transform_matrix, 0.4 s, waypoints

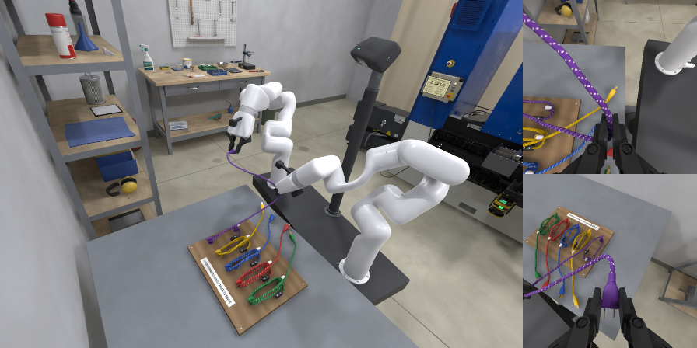R 396 -203 326, 48 38 -79, 63 -78 1, 23. L 266 -10 190, 15 -61 -78, -97 -23 -1, 6. Camera 769 698 858, -41 -72 -56, -89 45 8
right matrix: 0.613 0.627 0.480 0.396 0.499 -0.779 0.381 -0.203 0.613 0.006 -0.790 0.326; gripper: 0.023
left matrix: 0.170 -0.974 0.151 0.266 -0.758 -0.227 -0.611 -0.010 0.630 -0.010 -0.777 0.190; gripper: 0.006

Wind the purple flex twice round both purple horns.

right matrix: 0.589 0.691 0.420 0.364 0.564 -0.723 0.399 -0.186 0.579 0.002 -0.815 0.239; gripper: 0.000
left matrix: 0.128 -0.987 0.101 0.235 -0.776 -0.163 -0.610 -0.005 0.618 0.000 -0.786 0.071; gripper: 0.000
